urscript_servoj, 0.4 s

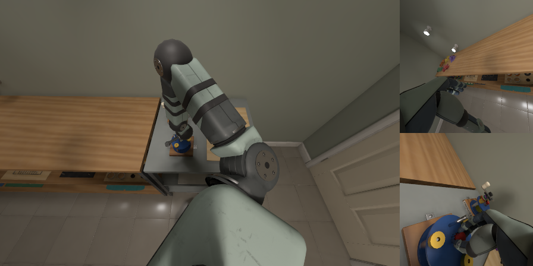R joints 122 13 -3 126 20 39 26, 425 -324 102, 0 1 -100, 84 -54 -1, 13, tips 12 23 104, 20 47 106, 5 49 105, -8 36 49. L joints 151 49 52 106 68 -10 -37, 511 278 422, 0 0 -100, -100 0 0, 81, tips 13 10 103, 18 -89 104, 3 -89 105, -11 -90 102. Torso joints 812. Base. Head -54 55. Camera 97 -58 734, 33 -46 -82, -81 -59 0
servoj([2.1272, 0.2288, -0.0500, 2.1934, 0.3415, 0.6755, 0.4597]) # right
rq_move(214) # right
set_thumb([0.012, 0.023, 0.104]) # right
set_index([0.020, 0.047, 0.106]) # right
set_middle([0.005, 0.049, 0.105]) # right
set_ring([-0.008, 0.036, 0.049]) # right
servoj([2.6340, 0.8600, 0.9124, 1.8473, 1.1781, -0.1682, -0.6393]) # left
rq_move(0) # left
set_thumb([0.013, 0.010, 0.103]) # left
set_index([0.018, -0.089, 0.104]) # left
set_middle([0.003, -0.089, 0.105]) # left
set_ring([-0.011, -0.090, 0.102]) # left
set_torso([0.812])
set_base([0.000, 0.000, 0.0000])
set_head([-0.9446, 0.9614])

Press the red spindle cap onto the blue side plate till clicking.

rq_move(198) # right
set_thumb([0.012, 0.020, 0.104]) # right
set_index([0.020, 0.051, 0.106]) # right
set_middle([0.005, 0.053, 0.105]) # right
set_base([0.000, 0.000, 0.0003])
